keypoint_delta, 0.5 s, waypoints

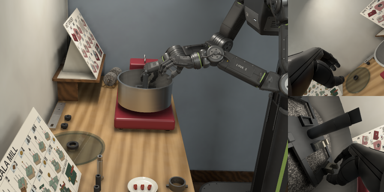R 46 642 1643, -19 89 41, -97 -13 -18, 20, tips 12 16 104, 13 62 105, 6 36 62, -9 34 55, -18 33 50. L 107 493 1328, -57 82 -2, 82 57 2, 22, tips 12 -22 104, 18 -57 106, 3 -57 106, -11 -58 102, -23 -59 92. Base. Camera 795, 2 40 91, 100 -5 0

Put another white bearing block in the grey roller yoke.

R500500500489498497510501501t500508500i500492500m499501499l500500500 L501499500500501500499501500i500500500m500500500l499500500 B500500500
